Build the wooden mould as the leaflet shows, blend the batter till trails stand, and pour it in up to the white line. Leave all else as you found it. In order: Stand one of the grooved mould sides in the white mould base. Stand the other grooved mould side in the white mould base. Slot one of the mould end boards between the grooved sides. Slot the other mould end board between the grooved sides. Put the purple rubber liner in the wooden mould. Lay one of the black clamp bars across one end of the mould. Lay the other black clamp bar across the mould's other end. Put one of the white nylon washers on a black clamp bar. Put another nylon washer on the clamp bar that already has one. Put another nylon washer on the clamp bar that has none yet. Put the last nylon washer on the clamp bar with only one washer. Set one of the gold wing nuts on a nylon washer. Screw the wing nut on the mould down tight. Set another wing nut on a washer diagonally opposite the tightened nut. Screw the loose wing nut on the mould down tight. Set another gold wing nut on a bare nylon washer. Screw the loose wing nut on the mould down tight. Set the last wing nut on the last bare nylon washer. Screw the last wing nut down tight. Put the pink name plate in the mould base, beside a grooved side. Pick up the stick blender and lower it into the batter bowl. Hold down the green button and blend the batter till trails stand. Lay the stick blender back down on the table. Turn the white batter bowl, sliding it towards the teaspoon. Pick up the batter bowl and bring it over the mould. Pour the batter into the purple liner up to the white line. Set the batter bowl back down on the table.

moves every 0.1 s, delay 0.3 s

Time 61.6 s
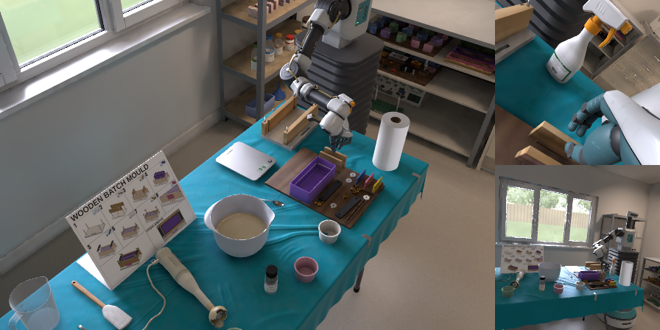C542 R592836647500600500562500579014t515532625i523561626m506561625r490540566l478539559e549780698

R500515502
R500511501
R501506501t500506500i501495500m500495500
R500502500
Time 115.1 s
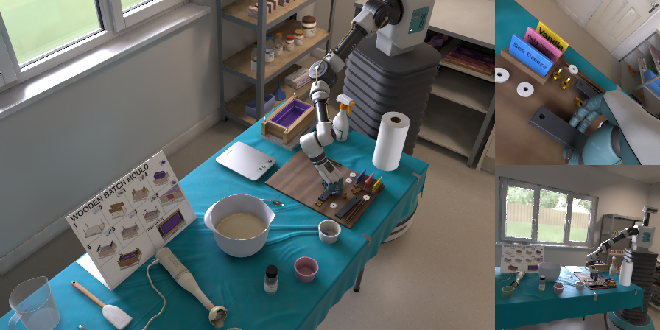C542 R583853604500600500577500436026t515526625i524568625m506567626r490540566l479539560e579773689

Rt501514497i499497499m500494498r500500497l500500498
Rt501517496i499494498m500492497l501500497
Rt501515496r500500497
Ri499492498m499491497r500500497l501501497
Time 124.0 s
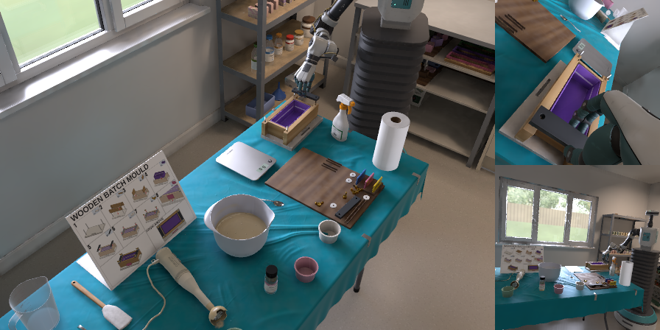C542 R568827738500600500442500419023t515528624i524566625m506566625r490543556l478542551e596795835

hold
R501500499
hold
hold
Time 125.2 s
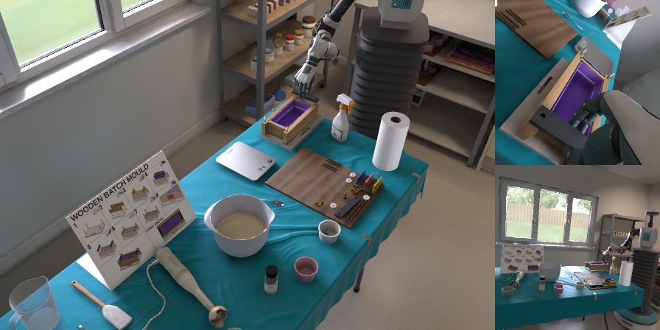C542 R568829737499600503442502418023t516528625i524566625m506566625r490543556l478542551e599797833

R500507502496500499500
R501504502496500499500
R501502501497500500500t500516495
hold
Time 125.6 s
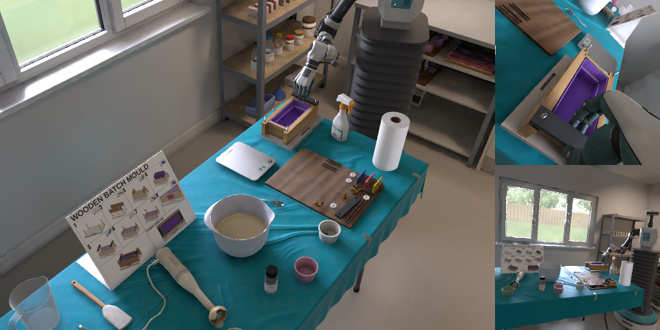C542 R568833737499600504443503418023t516528625i524566625m506566625r490543556l478542551e601798832

hold
hold
R501498499t500508498i500497499m500496498
Rt501500500i500499500m500499500
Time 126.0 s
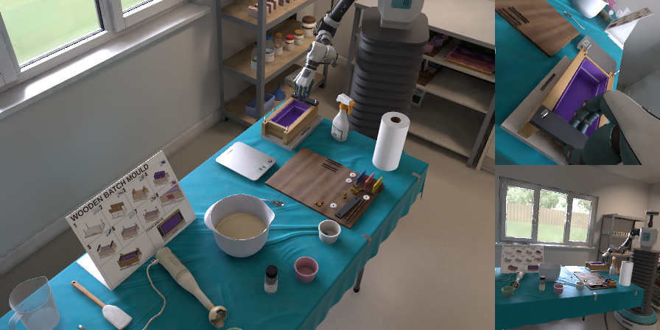C542 R568834738500600500443500418023t515528624i524566625m506566625r490543556l478542551e600798835

R501497499t500498500i500502500m500502500
R501497500t500496500i500504500m500504500
R501496500t500495500i500506500m500506500r500499502l500499501
R501496500i500504500r500498506l501498505
Rt500497500r500499504l500498503
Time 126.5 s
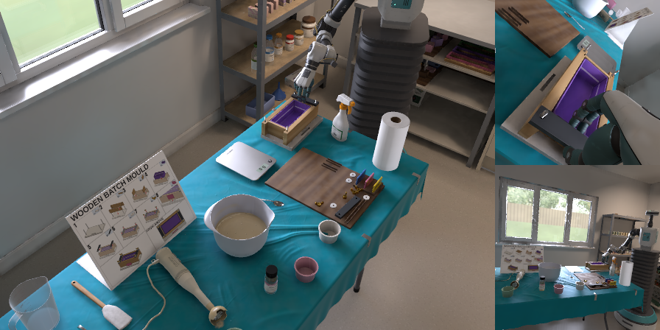C542 R568834738500600500443500418026t516526625i524567626m506567626r490543556l478542551e600798835

Rr500499503l501498505
R501498499r500499505l500499504
Rl501499504
Rr500500504
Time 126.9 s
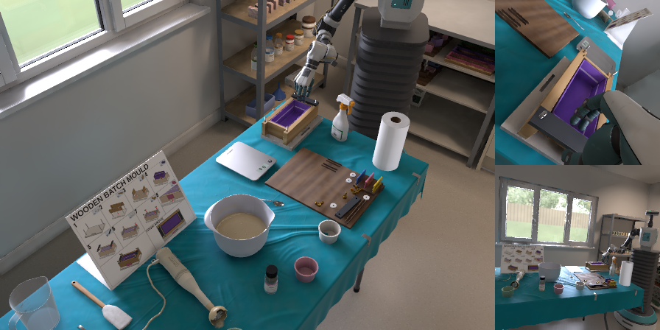C542 R568833738499600500443500418036t515521624i524572626m506573626r490541560l478540554e600797835

R500497500l500500501
R499492500501499500500l500500501
R492487501502497499500t500503499i499498499m500498499
R481481502504494498500t500508499i499496500m500495499r500500499l500500499
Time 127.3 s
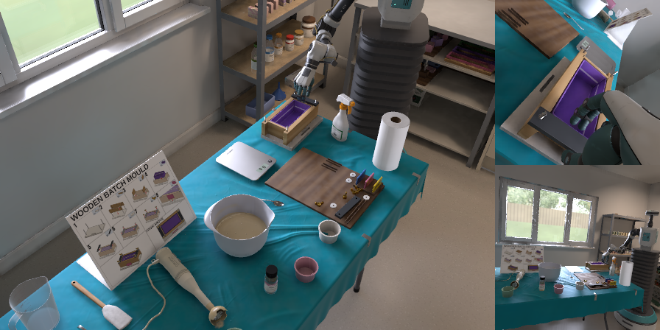C542 R568833738499600500443500418037t515521624i524572625m506573626r490540565l479539559e600797835

R469483505506490497500t500503500i500498500m500498500r500500501l501500500
R459488507508486496500t500506499i500497500m500497499r500500499l500500499
R455496508510485495500t499497500i500501500m500501500r500500501l500500501
R455502507510485496500
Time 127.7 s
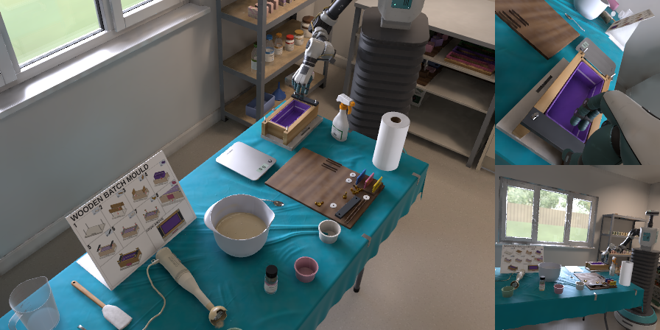C542 R565829738501600503446502416032t515524624i523571625m506571625r490540565l479539559e591792836

R463504505508488497500t500496501
R474504503505491498500
R486502502503495499500
hold
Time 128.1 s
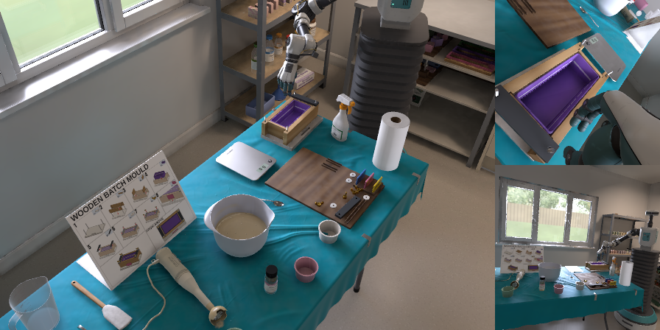C542 R548827742505599515463516408030t515525624i523570625m506570625r490540566l478539560e571773836

hold
hold
hold
R501499500 B503500506
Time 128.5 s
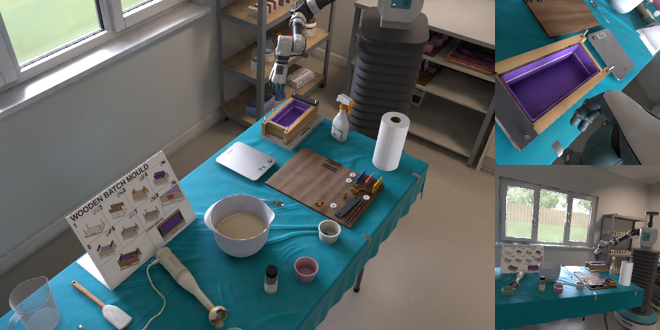C542 R541829743505598521472521406032t515523624i523570625m506570625r490540566l478539560e569771832

B509499516
B517498528
B524498539
B530498550
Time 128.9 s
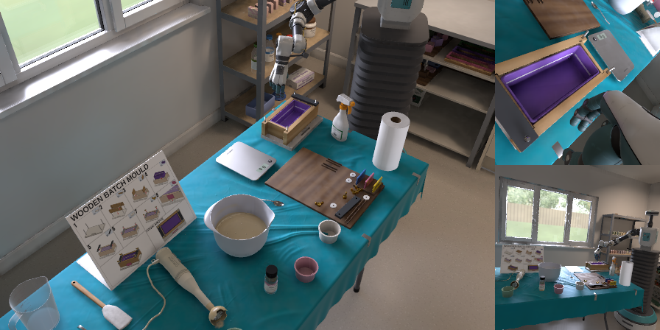C542 R541828741505598520473521406032t515523624i523570625m506570625r490540566l478539560e569771832

B535497559
B539497566
B543497572
B545498577
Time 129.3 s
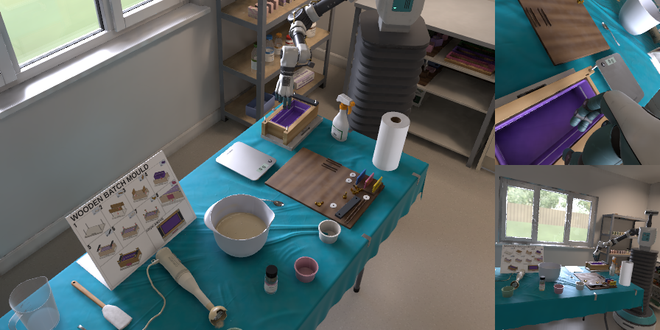C542 R548829714502598521484521404032t515523624i523570625m506570625r490540566l478539560e565772810

B547498581
B549498583
B549498582
B546498578
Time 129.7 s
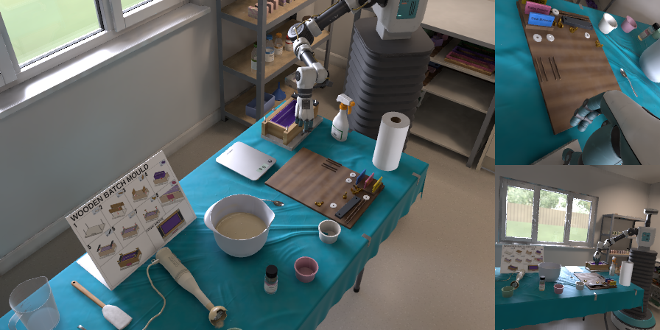C542 R567829671498598521505521402032t515523624i523570625m506570625r490540566l478539560e563771770

B544498575
B540497569
B537497562
B531498553
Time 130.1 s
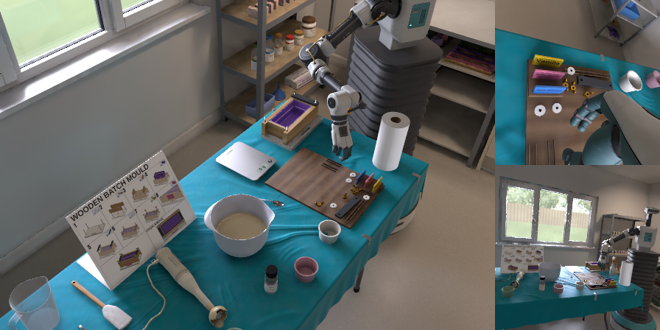C542 R599829628493598520528522406032t515523624i523570625m506570625r490540566l478539560e572771724

B526498544
B519498533
B512498521
B505500509
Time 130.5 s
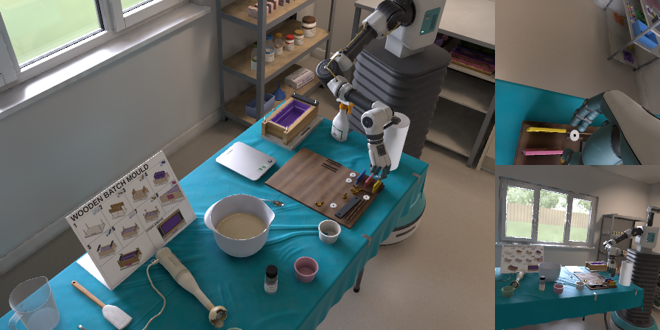C542 R628829602489598519543522413032t515523624i523570625m506570625r490540566l478539560e585771690

hold
hold
hold
hold
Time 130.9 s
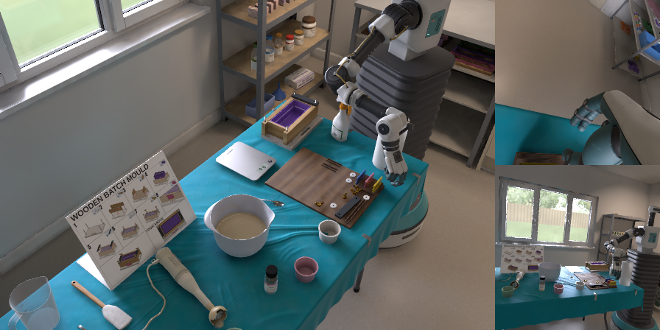C542 R637829595488598518548522415032t515523624i523570625m506570625r490540566l478539560e592771678

hold
R496501498499499500500
R489504497498497499500
R476510493496495497500
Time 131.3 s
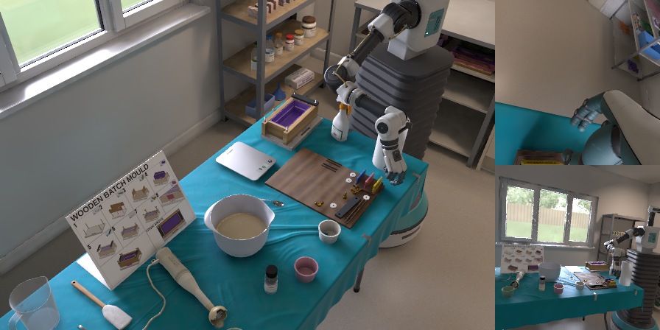C542 R637829596488598518548521415032t515523624i523570625m506570625r490540566l478539560e592771679

R466514489494493496500
R457518486493492495500
R454519485492491494500
R453520484492490494500
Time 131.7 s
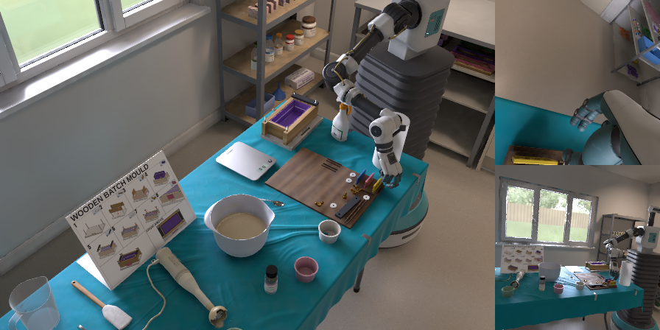C542 R631832594490598514552517417032t515523624i523570625m506570625r490540566l478539560e589768679

R454519484493490494500
R459517486494491494500
R464514488494492495500
R472512491495494496500
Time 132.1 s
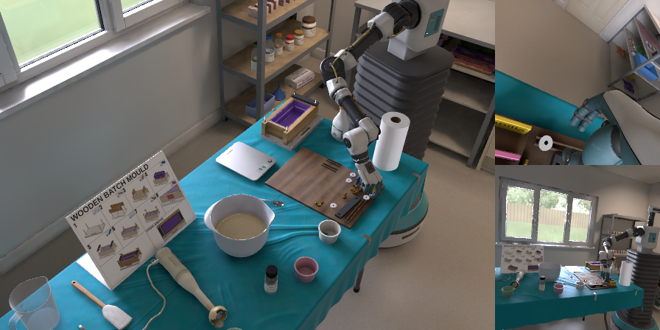C542 R613840587497600504563505423032t515523624i523570625m506570625r490540566l478539560e586761678

R479508494496495497500
R489505498
R496501500499498500500
hold
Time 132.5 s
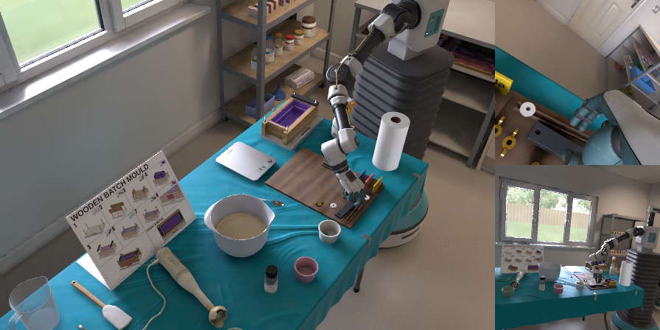C542 R600846582504600497570495429032t515523624i523570625m506570625r490540566l478539560e593766672

hold
hold
hold
hold
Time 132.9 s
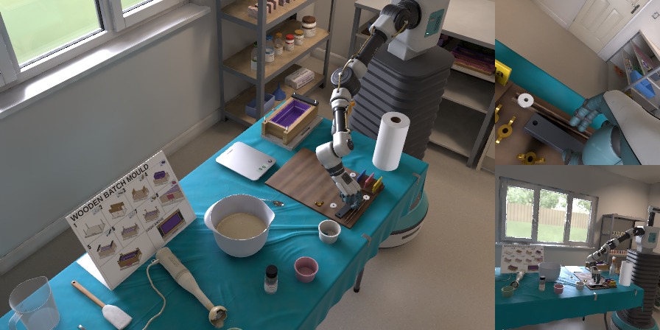C542 R597847581505600495572493431032t515523624i523570625m506570625r490540566l478539560e598767668

R501497503
hold
R501496503
hold
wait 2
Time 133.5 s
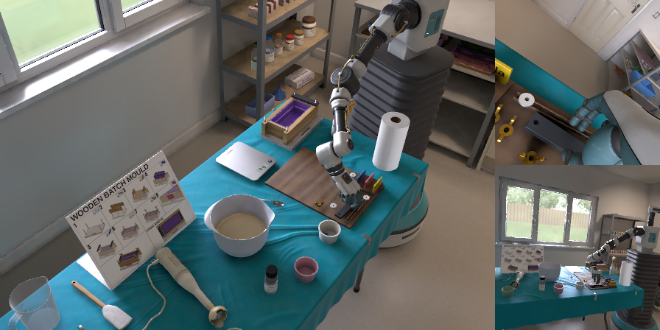C542 R597847581505600495572493431032t515523624i523570625m506570625r490540566l478539560e597767668

R501501502
R500504502
R500508502
R501510503501500501500
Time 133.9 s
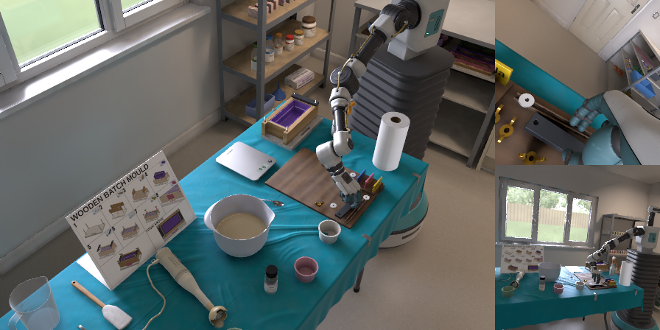C542 R597847581505600495572493431032t515523624i523570625m506570625r490540566l478539560e597767668

R501510504502500502500
R500506505503500503500
R499502505503500504500
hold
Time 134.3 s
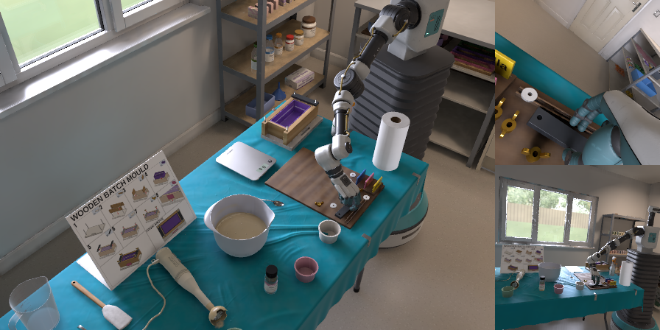C542 R597851582504600496572494431032t515523624i523570625m506570625r490540566l478539560e601768666

R500498504501500502500
R501498503
hold
Rt500505500i500495500m500496500
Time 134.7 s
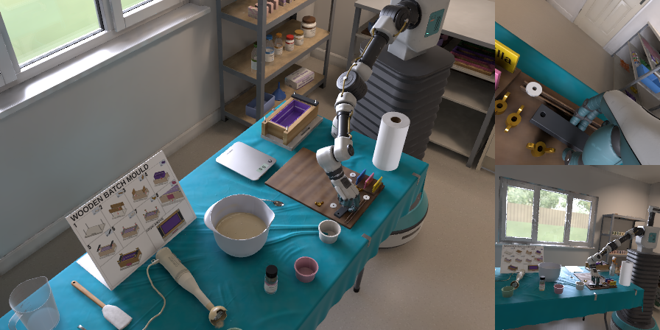C542 R596853582500600499572499431032t515524624i523571625m507571625r490540566l478539560e603769664

hold
Ri500495500m500495500
R502498502500500500500t500506500i500502500m500495500
Rt500501500m500495500
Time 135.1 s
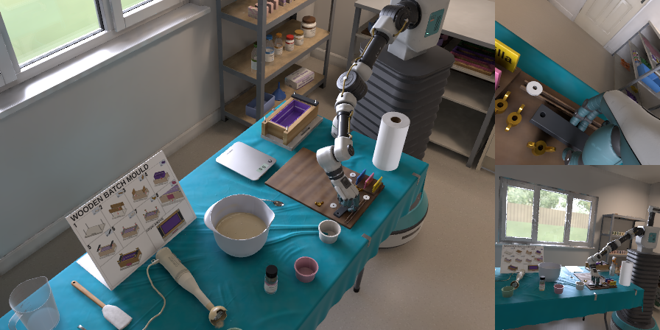C542 R596853583500600500572500430030t515524625i524569625m506569625r490540566l478539560e604769664

Rt500505498i500497499m500499499
Rt500511497i500493499m500497498r500500498l501500498
Rt500517495i499491498m499496497r500500497
Rm499495498l501500497
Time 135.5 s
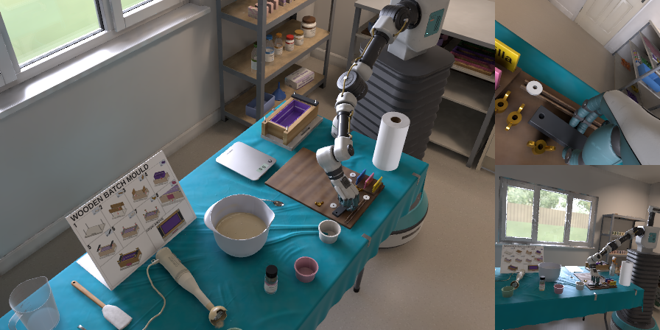C542 R596853583500600500572500430027t516525625i524569625m507565626r490540566l478539560e604769664

Rt501515496r500500497l501500497
Rm500494498r500500497
Rr500500497l500500497
Rr500500497
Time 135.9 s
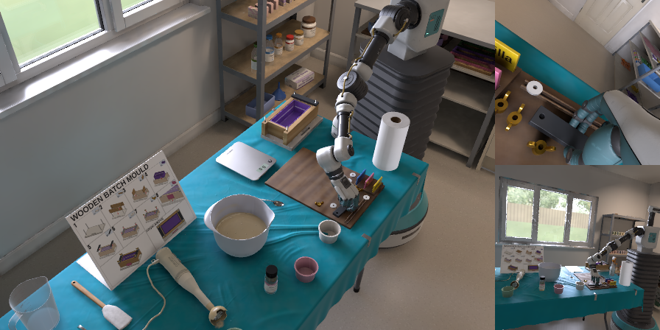C542 R596853583500600500572500430023t515527624i523565625m506566625r490540563l479539557e604769664

hold
R502496502r500501497l500501498
R502493502
R503487501500502500500
R506479499500505500500r499501499l500501499
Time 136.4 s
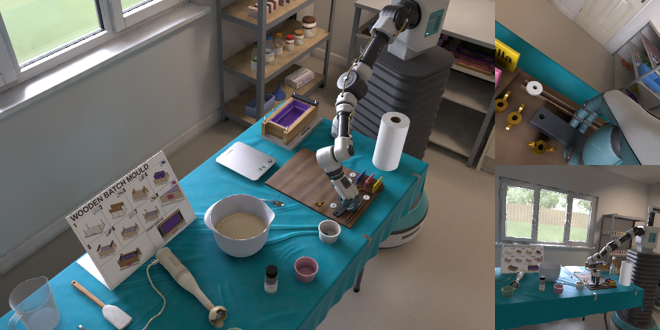C542 R596853583500600500572500430023t515527624i523565625m506565625r491540559l479539554e604769664

R511472496499509500500
R517468493499514500500
R521468491499517499500i499493498r500501499l500501499
R524468489499519499500
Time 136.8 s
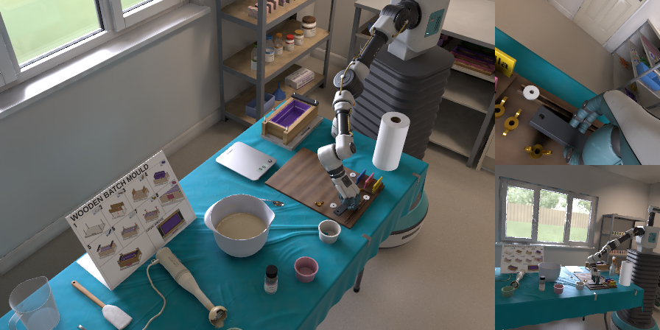C542 R596850582500600500570500429023t515527624i523565625m506566625r490541557l479540552e599769668

R525468487499520499500
R525468487499520499500
R524469488499520499500
R522471489499519499500
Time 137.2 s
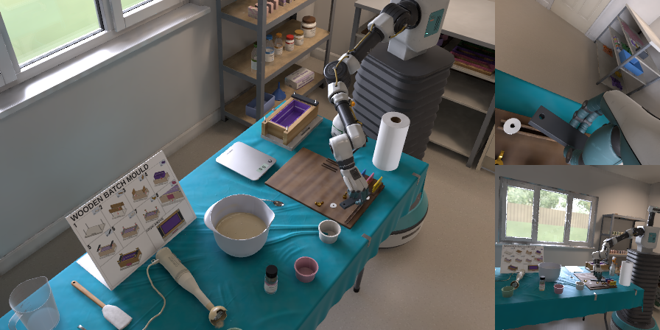C542 R603839578500600499554499416023t515527624i523565625m506566625r490542556l478542551e590763674

R519475490499516499500
R513483493499512499500
R508489496500507500500
hold
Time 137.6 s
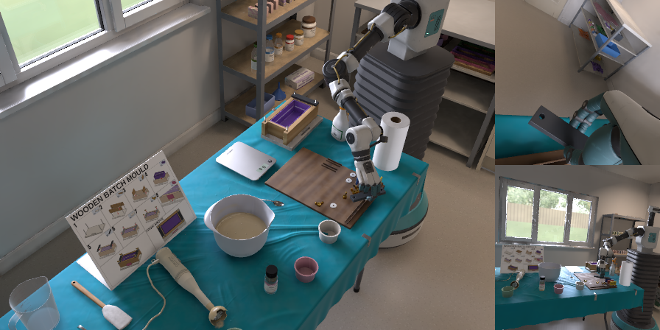C542 R612827573501600498531498405023t515527624i523565625m506566625r490542556l478542551e589763675

hold
hold
hold
hold
